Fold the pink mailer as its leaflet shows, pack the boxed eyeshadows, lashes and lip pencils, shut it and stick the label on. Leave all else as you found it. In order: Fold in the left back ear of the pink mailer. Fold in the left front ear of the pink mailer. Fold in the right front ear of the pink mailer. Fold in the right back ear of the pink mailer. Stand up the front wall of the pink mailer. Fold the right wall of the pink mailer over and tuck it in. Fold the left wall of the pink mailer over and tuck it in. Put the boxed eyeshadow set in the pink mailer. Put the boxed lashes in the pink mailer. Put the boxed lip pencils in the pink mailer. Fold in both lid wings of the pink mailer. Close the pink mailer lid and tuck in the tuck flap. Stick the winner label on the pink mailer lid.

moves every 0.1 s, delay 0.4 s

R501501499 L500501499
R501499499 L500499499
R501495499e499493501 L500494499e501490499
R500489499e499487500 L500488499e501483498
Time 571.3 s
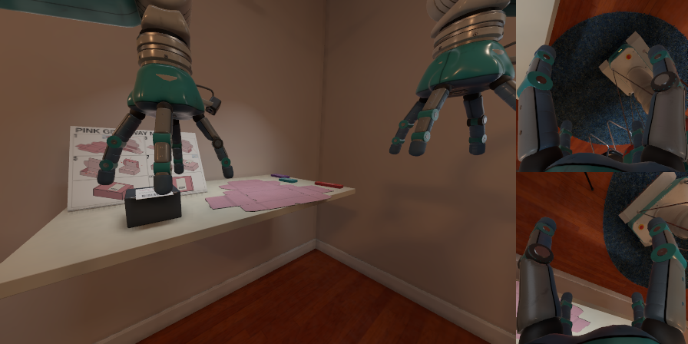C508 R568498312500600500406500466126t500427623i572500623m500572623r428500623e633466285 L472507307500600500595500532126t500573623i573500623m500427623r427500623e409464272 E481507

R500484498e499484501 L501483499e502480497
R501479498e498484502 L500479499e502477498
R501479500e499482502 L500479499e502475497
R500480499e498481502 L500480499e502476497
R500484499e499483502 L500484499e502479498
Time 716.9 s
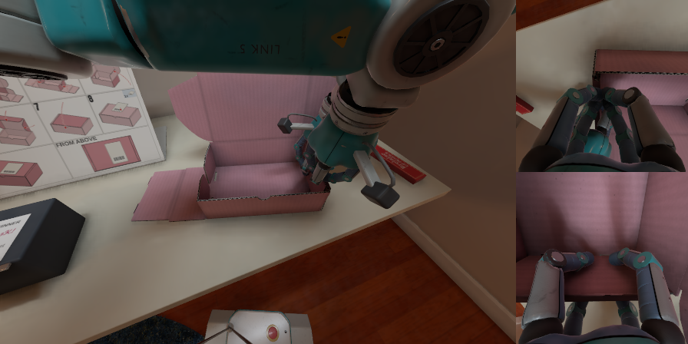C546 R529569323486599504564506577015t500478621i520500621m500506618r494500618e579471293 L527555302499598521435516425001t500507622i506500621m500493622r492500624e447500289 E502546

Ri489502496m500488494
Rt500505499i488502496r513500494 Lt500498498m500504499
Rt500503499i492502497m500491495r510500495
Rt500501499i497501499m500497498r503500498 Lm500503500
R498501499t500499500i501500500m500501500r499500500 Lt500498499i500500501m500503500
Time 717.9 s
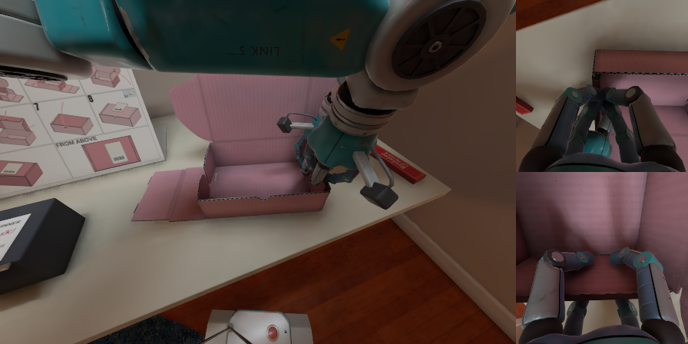C546 R529569323486599504566506575016t500478621i521500622m500507620r494500620e579471294 L527556302499598521435516426001t500508621i506500620m500493621r493500624e447500289 E502546

R497500500t500497501i506500501m500517503r483500503
Rt500501501i501500501
Rm500505501r495500501 Li501500501
Rt500501501r497500501
hold
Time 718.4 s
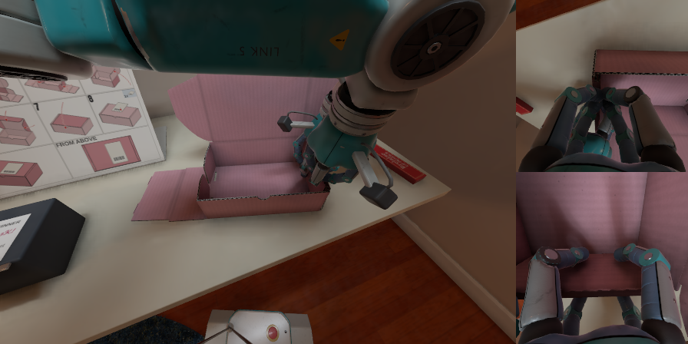C546 R529568323486599504566506575038t500469622i530500622m500520621r481500621e579470294 L527556302499598522435516426001t500508622i506500620m500493621r493500624e447500289 E502546

hold
Rr499500500
R497502501
hold
hold
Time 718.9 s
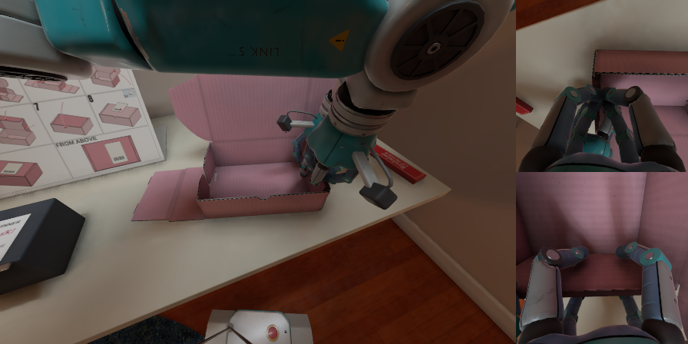C546 R529568323486599504566506575047t500470623i531500623m500530623r470500623e579470294 L527556302499598522435516426002t500508622i506500619m500493620r493500624e447500289 E502546

R498502500
Li500500501
hold
hold
hold
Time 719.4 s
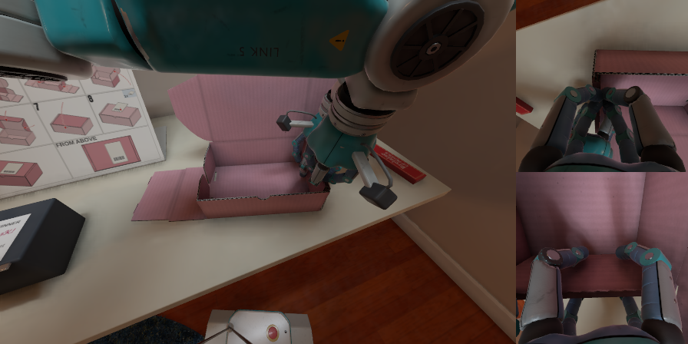C546 R528568323486599504566506575047t500470623i531500623m500530623r470500623e579470294 L527556302499598522435516426002t500508622i506500619m500493620r493500624e447500289 E502546

hold
hold
hold
hold
hold
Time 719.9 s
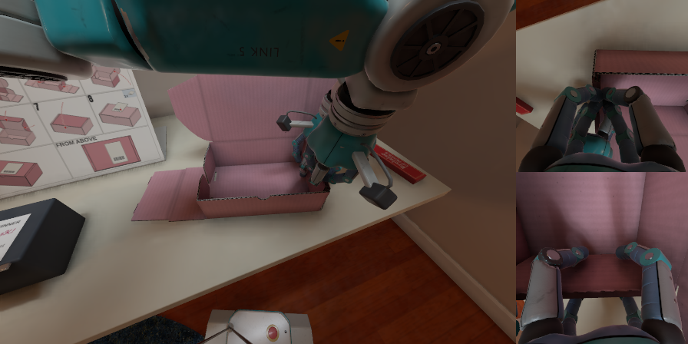C546 R528568323486599504566506575047t500470623i531500623m500530623r470500623e579470294 L527556302499598522435516426002t500508622i506500619m500493620r493500624e447500289 E502546

hold
hold
R498482501t500505500i495500500m500495500r506500500e524489494
R497464501e527475493
R496459500500500501500t500505500m500495500e531474491 Le529499487
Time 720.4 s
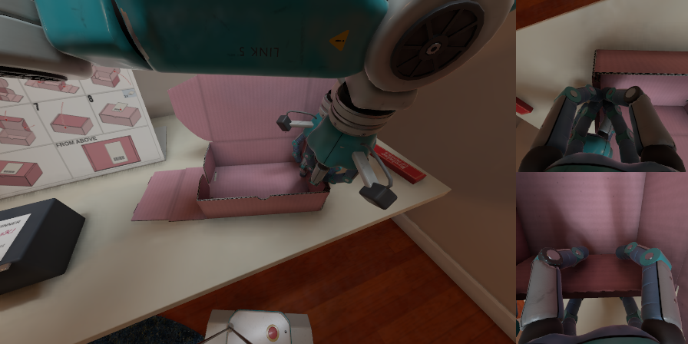C546 R528568323486599504566506575047t500470623i531500623m500530623r470500623e579470294 L527556302499598522435516426002t500508622i506500619m500493620r493500624e447500289 E502546

R497465500499499503500t500505500i495500500m500495500r506500500e535482488 Lr507500497
R497480500499499508500t500505500i495500500m500495500r506500500
R496493499499499514500t500505500m500495500r506500500
R497501497499499516500t500505500i495500500m500495500r506500500
R497501498499499516500t500505500i495500500m500495500r506500500
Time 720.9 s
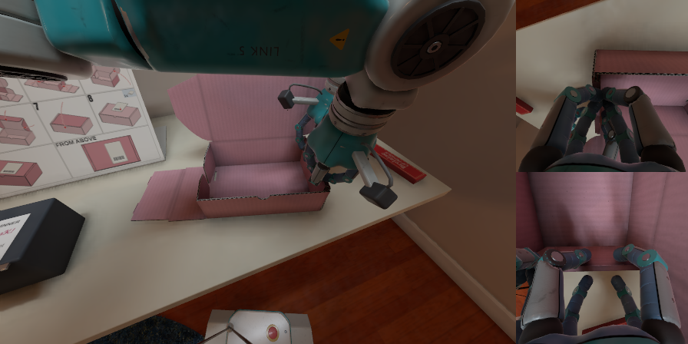C546 R528555323485599505566506575038t500474623i527500623m500526623r474500623e581461293 L527556302499598522435516426002t500508622i506500619m500493620r493500624e447500289 E502546

R496501498499499516500t500505500i495500500m500495500r506500500
R496501498499500515500t500505500i495500500m500495500r506500500
R495504498500500509500t500505500i495500500m500495500r506500500
R494507499t500505500i495500500m500494500r506500499
R492508499t500505500i495500500m500494500r507500499
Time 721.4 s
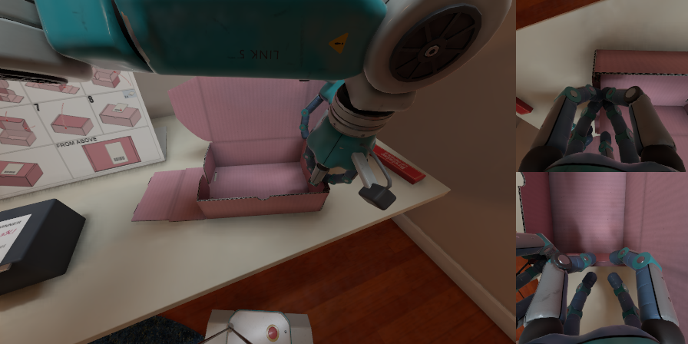C546 R527550322463593503561522576024t500482623i521500623m500519623r482500624e593463289 L527556302499598522435516426002t500508622i506500619m500493620r493500624e447501289 E502546

R493509499499500500500t500505500i495500500m500494500r506500500
R495511499t500505500i495500500m500494500r505500500
R496512499t500505500i495500500m500494500r505500500
R496511498t500506500i494500500m500493499
R496512498t500505499i494500499r504500499
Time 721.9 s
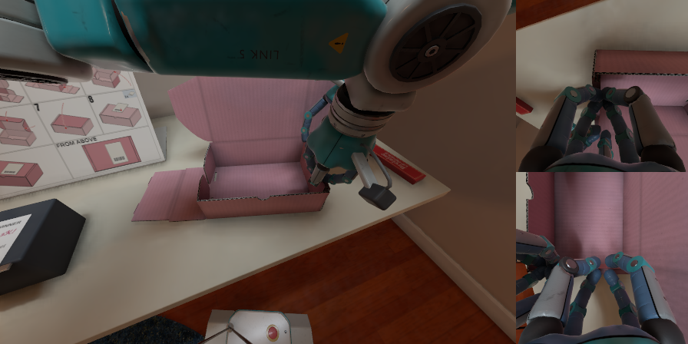C546 R526551322450586503557530577009t500489623i514500623m500512624r490500623e598469286 L527556302499598522435516426002t500508622i506500619m500493620r493500624e447501289 E502546

R496513498i493500499
R497515498t500507496i492500496m500492496r508500496
R498515497r507500496
Rm500493496
hold
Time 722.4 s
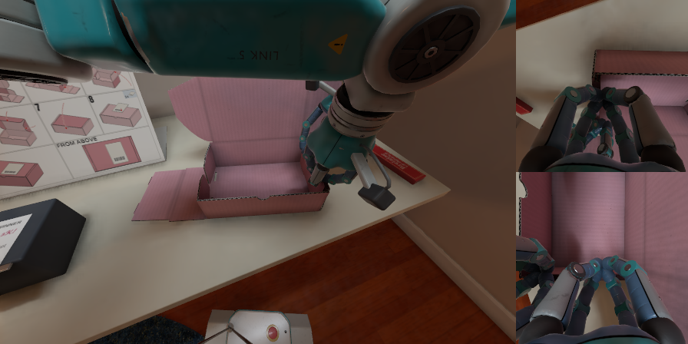C546 R524554322449586503556531577001t500493625i509500625m500507625r494500624e597472287 L527556302499598522435516426002t500508622i506500619m500493620r493500624e447501289 E502546

Rm500493496r506500496
hold
Rt500506496m500494496 Li499500501
Rr505500496
Rm500495496
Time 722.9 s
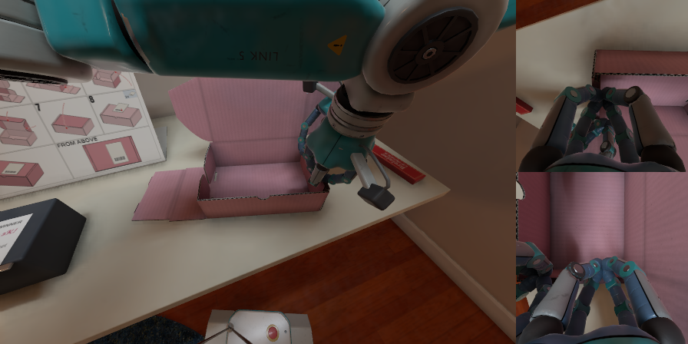C546 R524555323449586503556530577000t500493625i508500624m500506624r495500624e597472287 L527556302499598522435516426002t500508622i506500619m500493620r493500624e447501289 E502546

Rt500506497r504500497
Rt500505497
Rm500496498
Rm500496498r503500498
Rm500497498
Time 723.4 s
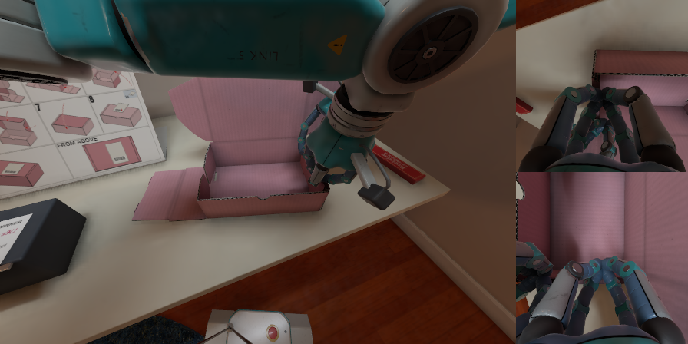C546 R524555323449586503556530577000t500493624i508500624m500506623r495500623e597472287 L527556302499598522435516426002t500508622i506500619m500493620r493500624e447501289 E502546

Rt500505497
Ri494500496r502500498
Rt500504497
hold
Ri494500497
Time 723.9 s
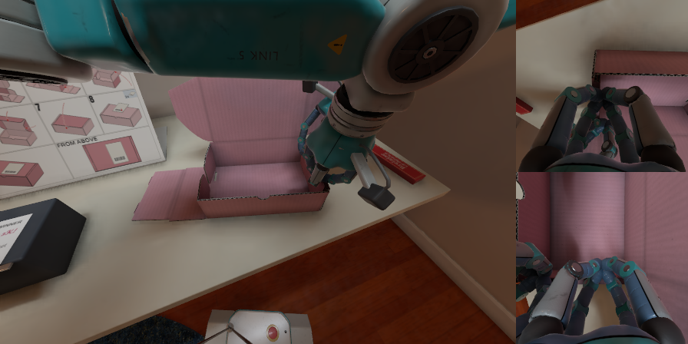C546 R524555323449586503556530577000t500493624i508500624m500506623r495500622e597472287 L527556302499598522435516426002t500508622i506500619m500493620r493500624e447501289 E502546

hold
Rt500504498
hold
hold
Rt500503498
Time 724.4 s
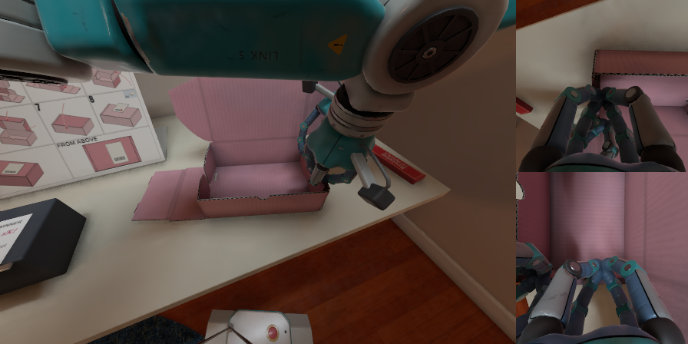C546 R524555323449586503556530577001t500492623i508500623m500506622r495500621e597472287 L527556302499598522435516426002t500508622i506500619m500493620r493500624e447501289 E502546

hold
hold
hold
Rt500503498i495500497
hold
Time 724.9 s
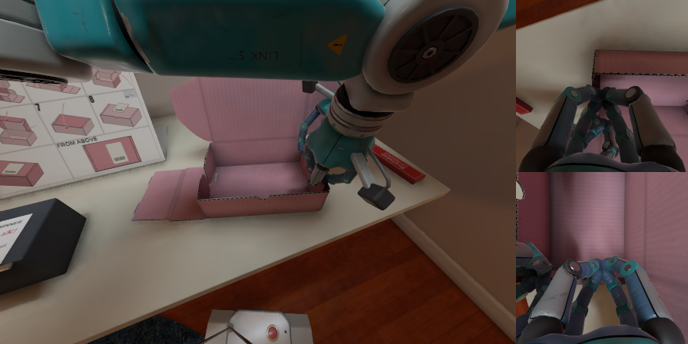C546 R524555323449586503556530577001t500492623i508500623m500506622r495500621e597472287 L527556302499598522435516426002t500508622i506500619m500493620r493500624e447501289 E502546

hold
hold
hold
hold
hold
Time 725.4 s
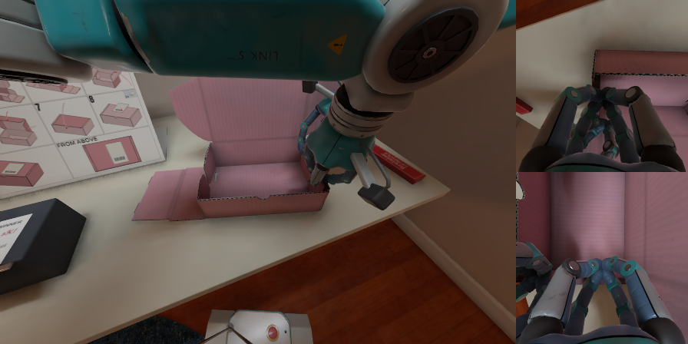C546 R524555323449586503556530577001t500492623i508500623m500506622r495500621e597472287 L527556302499598522435516426002t500508622i506500619m500493620r493500624e447501289 E502546

R504499498m500498499 L499494490m500502500
R507487498499499498500t500497500i500500499m500504500r496500501e527496485 L498480490t500503500i505500502m500497502r501500498
R501483499501495497500t500489501i508500500m500512501r488500501e520494489 L495474492499500496500t500511501i512500502m500489502r493500499
R494487496502491494500t500484501i513500501m500516501r483500501e511497494 L486477493499495493500t500516501i516500502m500484502r488500500
R490495497503488491500t500488500i512500501e505499497 L476486496499491490500t500513501m500487501r488500500
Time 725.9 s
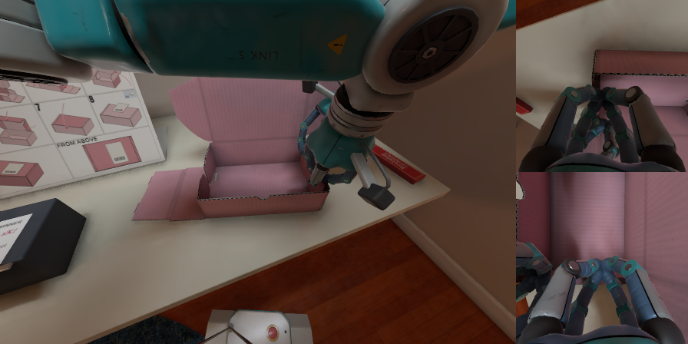C546 R524555323449586503556530577001t500492623i508500623m500506622r495500621e597472287 L527556302499598522435516426002t500508622i506500619m500493620r493500624e447501289 E502546

R491500498503486490500t500494500m500507501r492500501e500501500 L471493499498488488500t500506500i507500500m500493500
R492501497503485489500t500500499i503500500m500502500 L467495501498485488500i502500500m500498500
R492503492503485490500t500501500m500499500r501500500 L464497504498483488500t500498500i499500500m500498500
R490500496504485490500 L466497502498484487500m500499501e485513495
R490501498503485490500 L467497501498485488500i498500500e487513493
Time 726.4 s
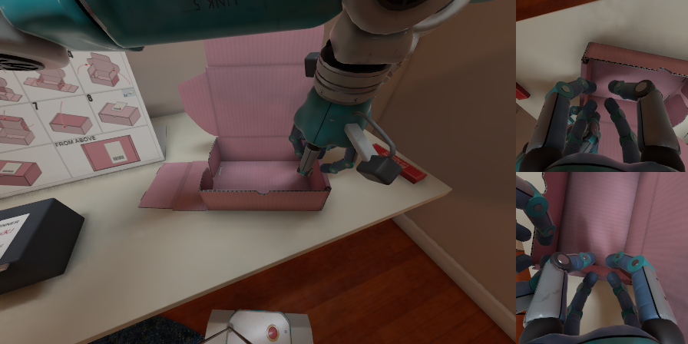C546 R525549322456590500549524584028t500478623i517500623m500520623r481500623e595465288 L521547301505598519443518420028t500522623i520500623m500480623r485500623e438500291 E502546

R490501498503485490500m500499500r501500500 L467498501498485488500t500499500e488511493
R490501497503485490500m500499499r501500500 L466498502497485488500t500499500m500501500e487509492
R490501497503485490500m500498499r501500500 L460501505495486488500i499500500e482509490
R491501498504486490500r501500500 L454504509492487488500m500501500e477506488
R490501498504486490500t500501500m500499500 L450506512490488489500t500499500e476504486
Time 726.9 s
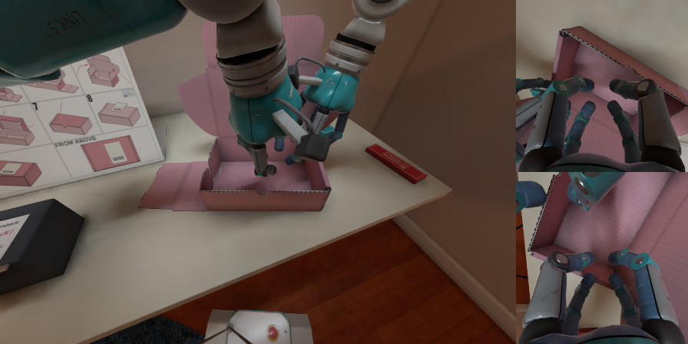C546 R522549321474596496530512595029t500479623i520500623m500522624r479500623e583462292 L506544301520596520469525408029t500521623i522500623m500479623r481500623e414508288 E502546

R491500498503486491500i499500500r501500500 L448506513490488489500i499500500m500501500e479502486
R494501499502491494500 L448507513489488488500e481501486
L448508513490489488500e484500487
R498501500500500500500 L447511514493493490500e486498488
L447514513496497491500e489498489
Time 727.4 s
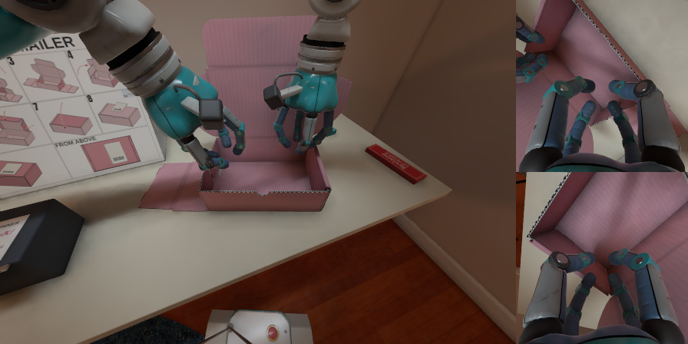C546 R518549319495600499502501600027t500480623i520500623m500520623r480500623e570460295 L483543305536592516501517401027t500520623i520500623m500480623r481500623e387513275 E502546

L446516513499500491500
L450516513501502492500
L468511508501502495500
L488505502
hold
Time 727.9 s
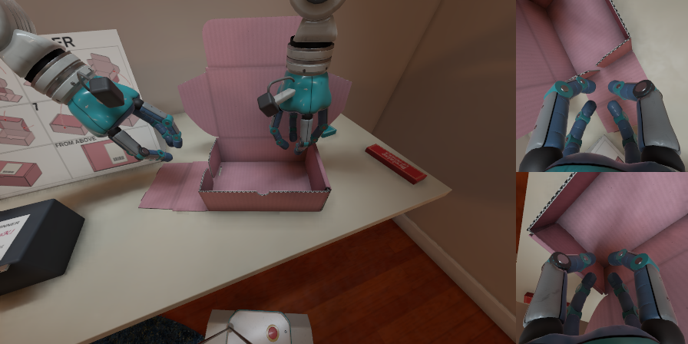C546 R517549319500600500494500600026t500481623i519500623m500520623r480500623e567460295 L456547312552585510518501402026t500520623i520500623m500480623r481500623e366511257 E502546

hold
hold
hold
hold
L498501498
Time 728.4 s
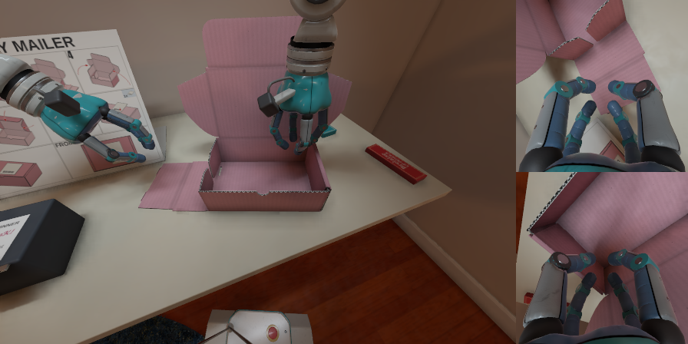C546 R517549319500600500494500600026t500481623i519500623m500520623r480500623e567460295 L443551316558581510517500401026t500520623i519500623m500480623r481500623e361509250 E502546

hold
hold
hold
R497518497500502500500 L493510500t500496500i495500500m500505500r504500500
R497536493500505500500 L489517500
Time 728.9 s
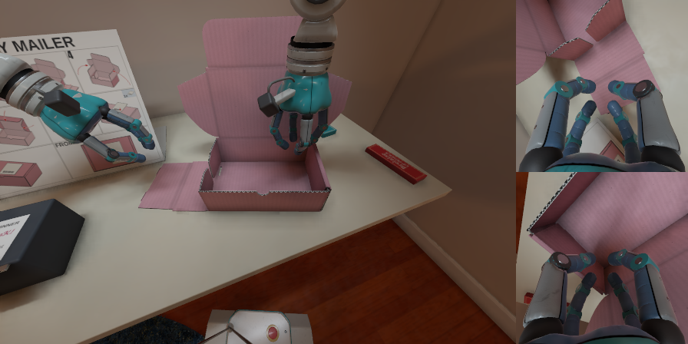C546 R517549319500600500494500600026t500481623i519500623m500520623r480500623e567460295 L443550315558581510517500401026t500520623i519500623m500480623r481500623e361509250 E502546

R496544491500505500500 L487519500500501498500t500496500m500506500r504500500
R497541493500505500500e514526498 L487519501t500496500i495500500m500506499r505500500
R497531495 L487519501t500496500i495500500m500506499r505500500
R498522498 L488519501t500496500i495500500m500505500r505500500
R499518500 L488518500500500499500t500496500i495500500m500505500r505500500
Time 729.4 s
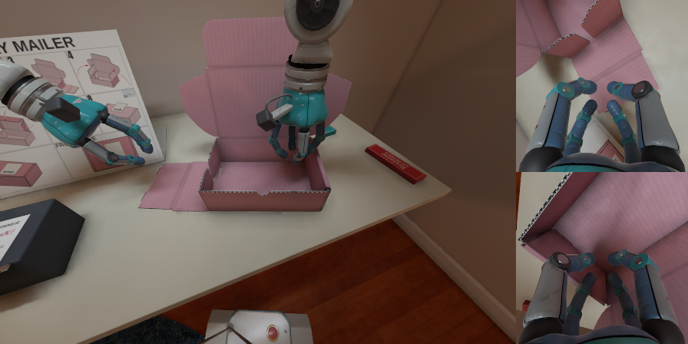C546 R516556318500600500497500600026t500481623i519500623m500520623r480500623e566465295 L441553316558581510517500401020t500517623i517500623m500483624r483500623e361509249 E502546

R499519499 L488519500500500498500t500496500i495500500m500505500r505500500
R498513499 L487519501t500496500i495500500m500505500r505500500
L488519501499501499500t500496501i494500500m500505500r505500500
Rt500502499i497500499m500497499r503500499 L493518502t500496500i494500499m500505499r506500499
Rt500505498i492500497m500492497r508500497 L499516501t500495500m500505499r506500499
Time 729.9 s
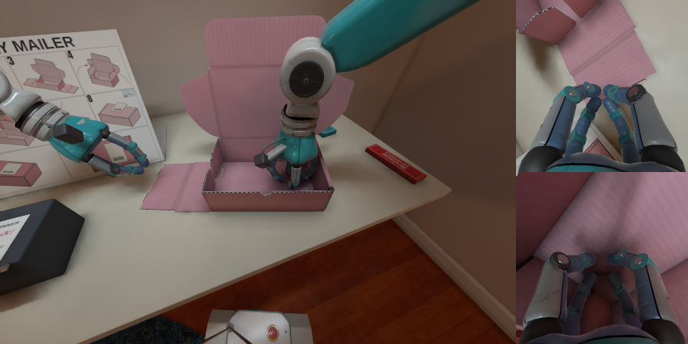C546 R516571316500600500502500600026t500481623i519500623m500520623r481500623e563475295 L436561316559580510516501401009t500512623i511500623m500490623r488500623e361512246 E502546

Rt500508497i489500495m500489495r512500495 L502514500t500495497i492500496m500508496r507500496
Ri489500495m500489495r512500495 L501514500t500494497i490500495m500510495r509500495
L500511500r509500495
Rt500494504i510500505m500509505r491500505 L499507501i490500495r509500496
Rt500490505r489500505 L499506500
